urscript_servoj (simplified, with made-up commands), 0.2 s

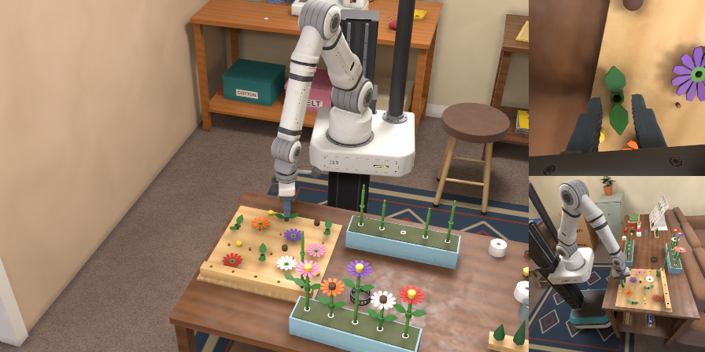R joints 24 29 129 0 22 -124, 424 -161 51, -1 0 -100, 99 17 -1, 28. Torso joints 521. Base. Camera 1943 80 1279, -80 -16 -58, -18 98 -3
servoj([0.4178, 0.5058, 2.2515, 0.0039, 0.3918, -2.1625])
rq_move(190)
set_torso([0.521])
set_base([0.000, 0.000, 0.0000])

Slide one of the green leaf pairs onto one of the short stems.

servoj([0.4177, 0.5519, 2.2518, 0.0045, 0.3443, -2.1630])
set_base([0.000, 0.000, -0.0004])
